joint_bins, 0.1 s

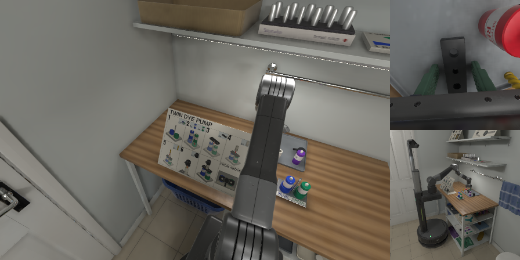R joints -8 74 48 0 57 -62, 743 35 19, 0 0 -100, -94 34 0, 54. Torso joints 534. Base. Head 29 43. Camera -94 40 781, 64 35 -68, 48 -88 0

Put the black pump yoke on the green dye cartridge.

128 128 128 128 128 128 41 128 128 128 128 128 128
